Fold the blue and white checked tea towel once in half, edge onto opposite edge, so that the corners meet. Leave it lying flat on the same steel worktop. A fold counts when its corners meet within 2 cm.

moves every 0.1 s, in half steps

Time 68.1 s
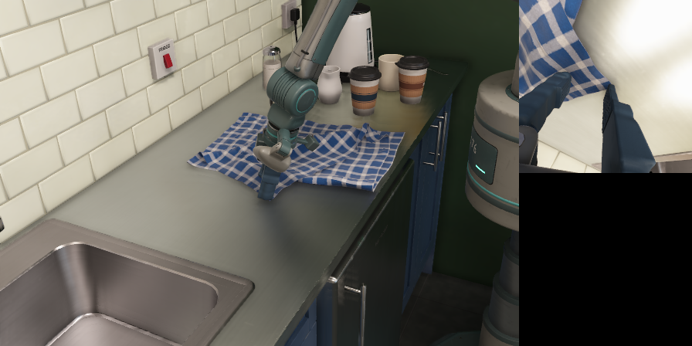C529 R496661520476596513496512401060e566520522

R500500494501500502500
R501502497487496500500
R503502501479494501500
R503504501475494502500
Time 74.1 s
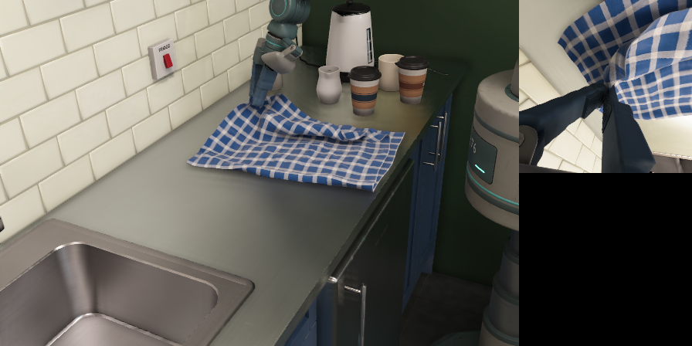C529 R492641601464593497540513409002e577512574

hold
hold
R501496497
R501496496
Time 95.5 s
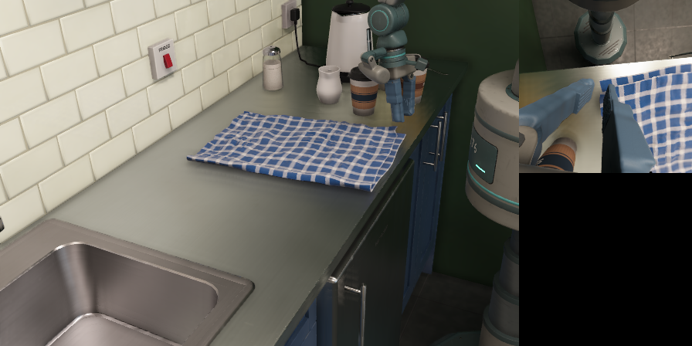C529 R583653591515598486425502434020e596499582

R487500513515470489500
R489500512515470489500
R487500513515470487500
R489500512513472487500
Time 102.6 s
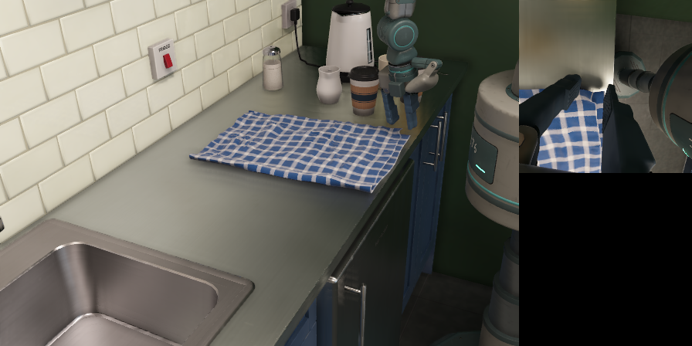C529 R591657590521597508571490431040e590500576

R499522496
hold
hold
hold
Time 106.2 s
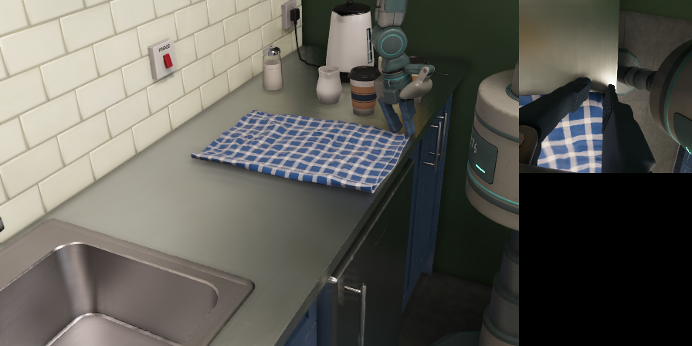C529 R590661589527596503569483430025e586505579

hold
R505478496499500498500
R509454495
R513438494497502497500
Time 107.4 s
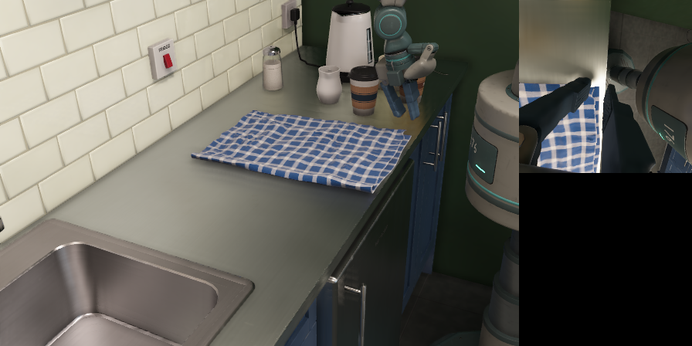C529 R591650588528596501575479437025e595496575

R489510497494464506500
R489510497492464507500
R491512497492464507500
R489512497492466507500
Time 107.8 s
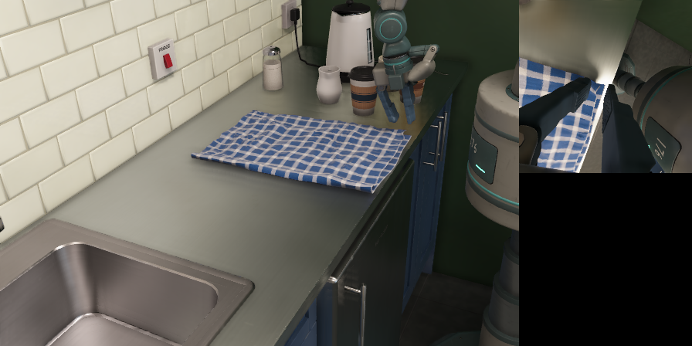C529 R589652588524597502589479460025e593497575

R489512497494466506500
R489512497493464504500
R489514497493466504500
R493526498495478504500
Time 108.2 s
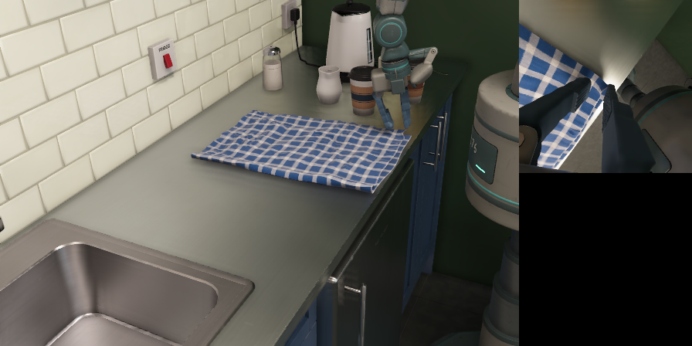C529 R586655588520598502596480482025e591499576

R499534496497490503500
R501524497499496503500
R501508497
hold
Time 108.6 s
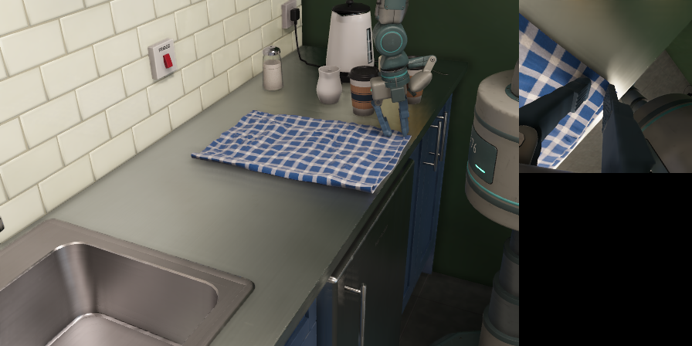C529 R585661588518598501598482490025e588503578

hold
R502502499
R502506499
R502506499
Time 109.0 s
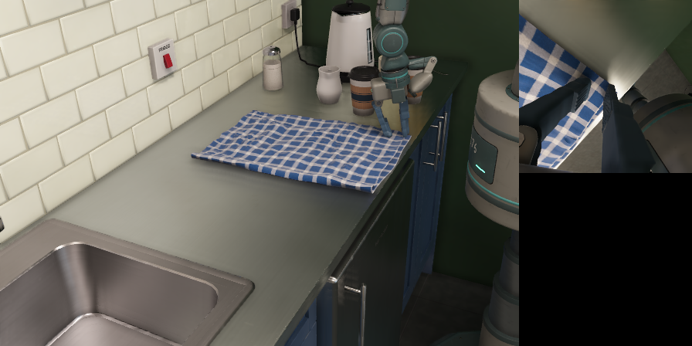C529 R585661588518598501598482489025e587504579

R501504497
hold
R502504499
hold
hold
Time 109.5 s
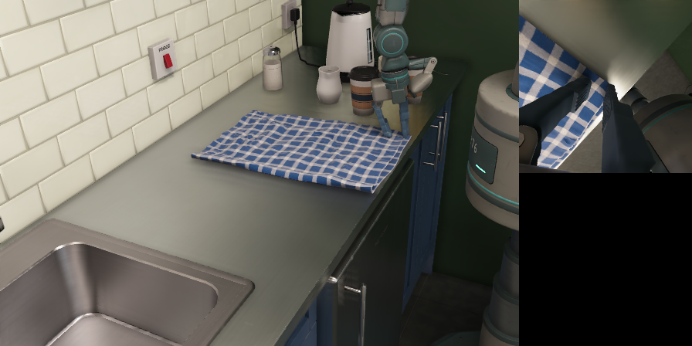C529 R585662588518598501598482489025e587504579

hold
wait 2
R501488497
R504472499500500500508
R513458500
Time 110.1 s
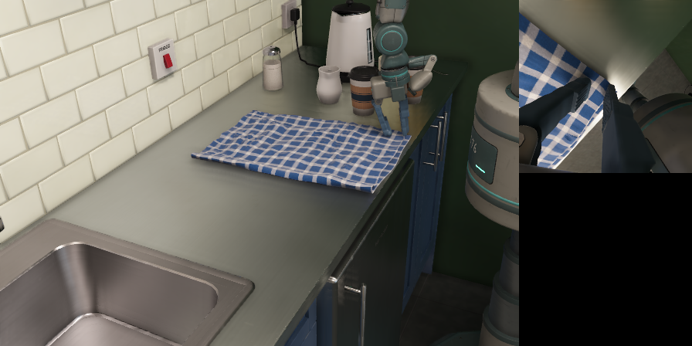C529 R585659588518598501598482490025e589502578

R521450501502500499515
R528452501
R526460502
R518476503
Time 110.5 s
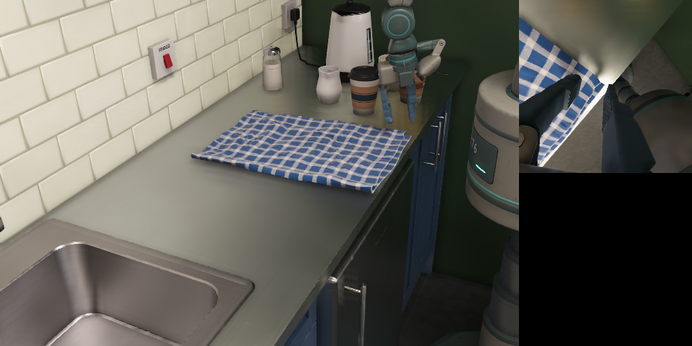C529 R590650589518598502598482489040e598494575

hold
hold
hold
R503504497504512501505
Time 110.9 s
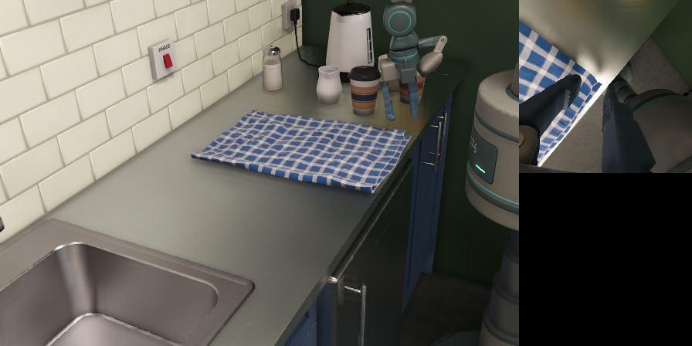C529 R590649589518598502598482489040e598494575

R504508499510526499511
R504512499515532499500
R502512499516532499515
R503512497515534499500
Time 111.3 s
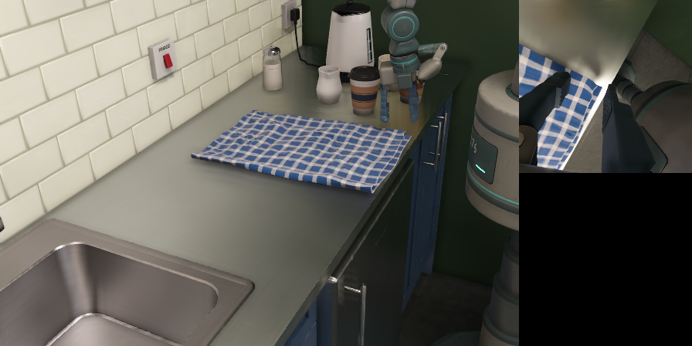C529 R591652589520598507593483468057e595496574

R502512499515534499505
R502512499515534501500
R504516499515532499500
R503526497510522499500
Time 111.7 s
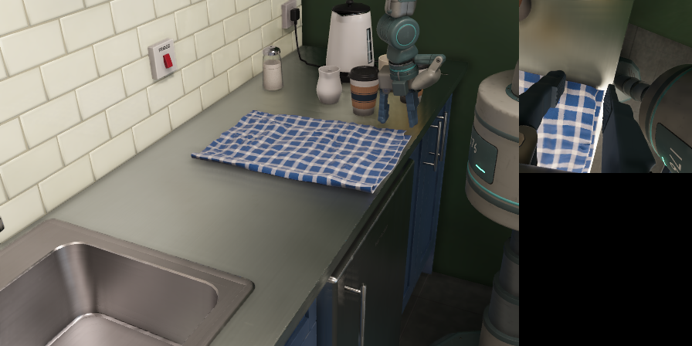C529 R591655589522597512583487445062e591499574

R501534497506512500500
R501524497
hold
hold
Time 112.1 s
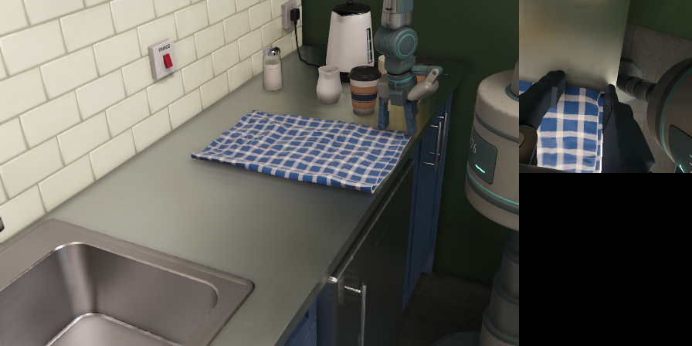C529 R591660589523596513580489441062e586503575

hold
R504502499
R502506499
R502506499
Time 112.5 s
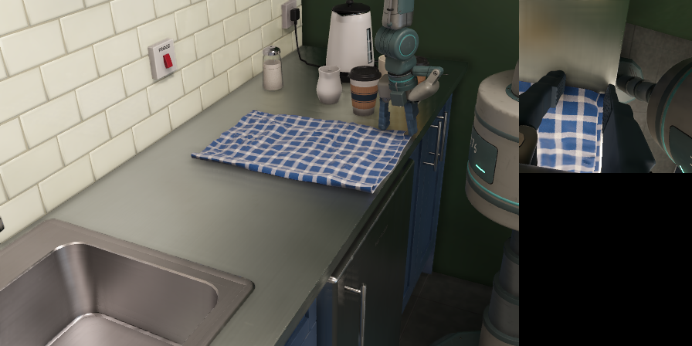C529 R591661589523596513580489441062e585504576

R501504497500500500497
R503504497
R505504496500500500495
hold
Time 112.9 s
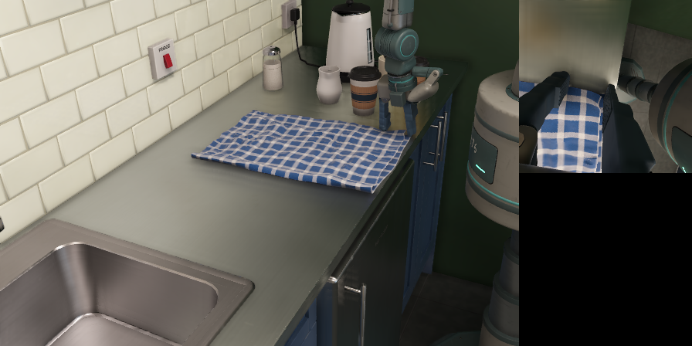C529 R591661589522597514580490441056e585504575

R506504498500500500496
R506504498
hold
hold
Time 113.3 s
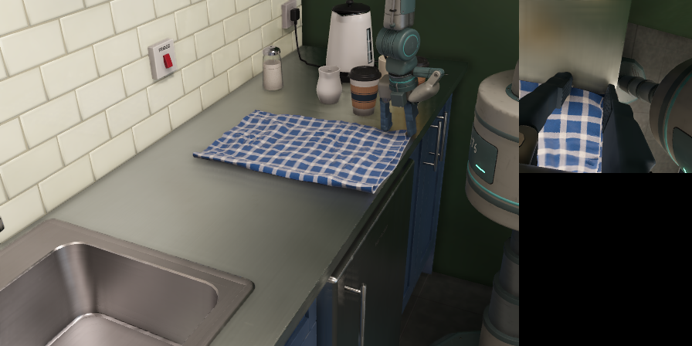C529 R591661589521597514580491441053e585504576

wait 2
R506488498
R508472497499500498504
R514458498
R522452497500500500508
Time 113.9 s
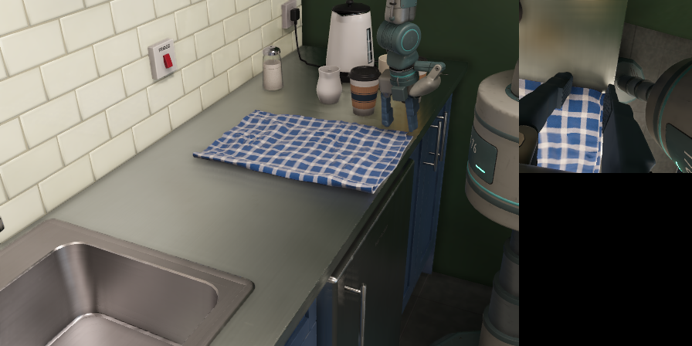C529 R592656589522597514580491441052e590500574

R525454498
R521460499
R515476499
hold
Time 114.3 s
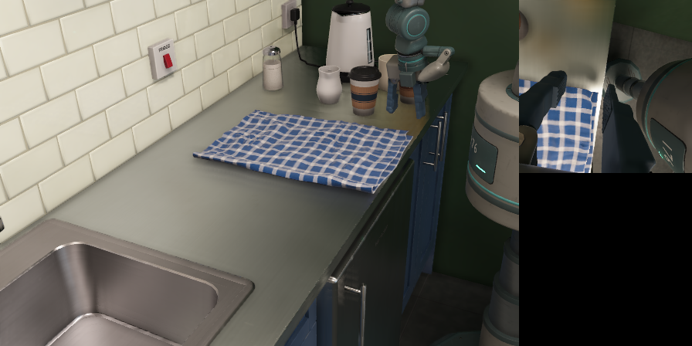C529 R595648589521597514580491441060e598493571

hold
hold
R498476501
R492450503502500499504
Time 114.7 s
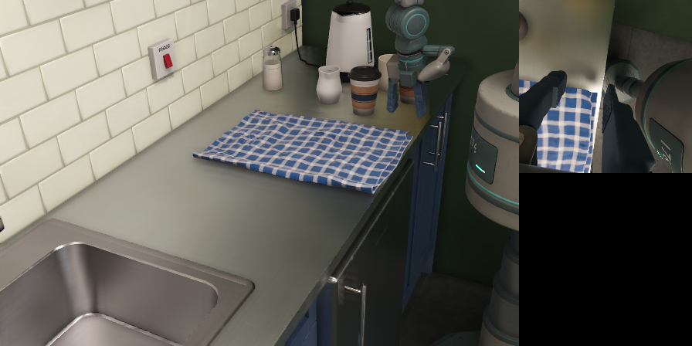C529 R595647590522597514580490441060e599492570

R487426504
R485414507500504500512
R484412514501514502500
R484416522503524503508
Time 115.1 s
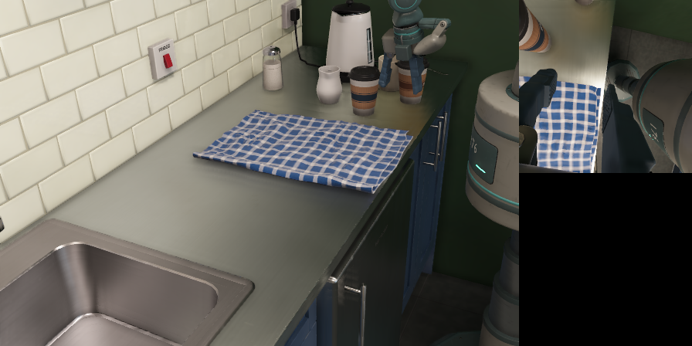C529 R592631592522597514578491438072e613482562

R485426526506530504500
R487432525506532504506
R489440525506532504500
R489446523506528504504
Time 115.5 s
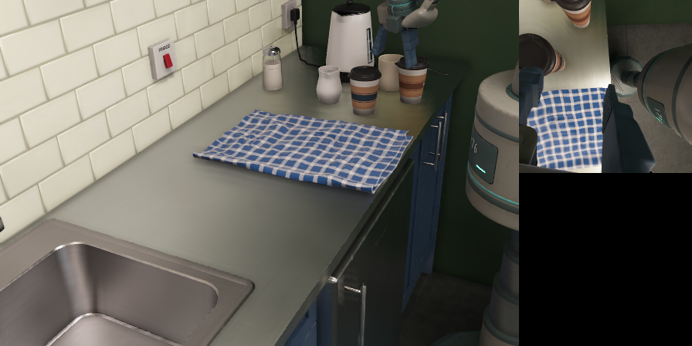C529 R589617597521597512562496422087e623478558

R491458518505522503500
R496468512504516501500
R498482507503510501500
hold
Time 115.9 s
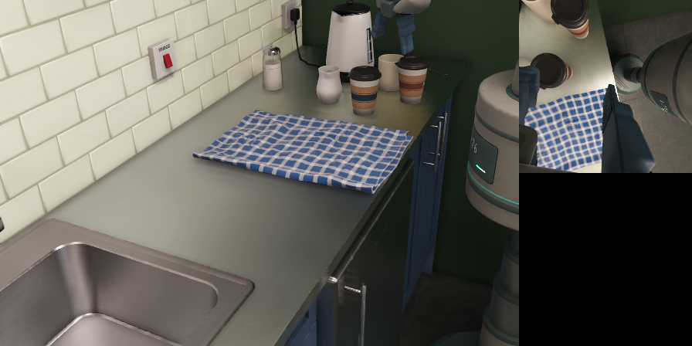C529 R587610600521597512552499414090e626477557

hold
hold
hold
hold
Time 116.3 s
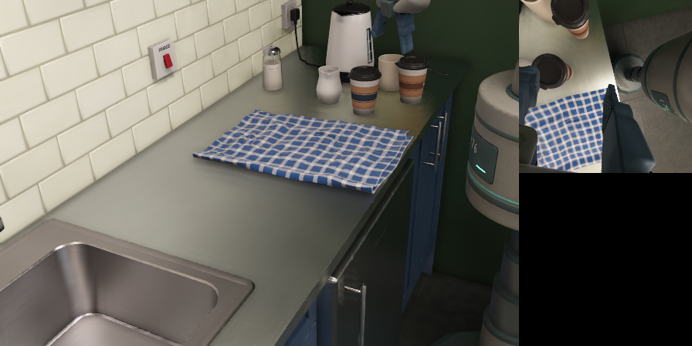C529 R587610600521597512552499414090e626477557

hold
hold
hold
hold
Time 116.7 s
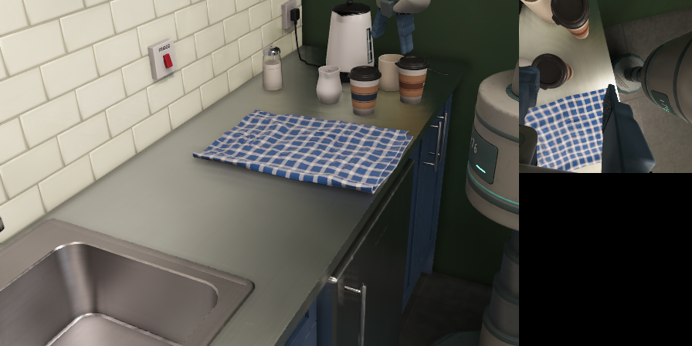C529 R587610600521597512552499414090e626477557

done
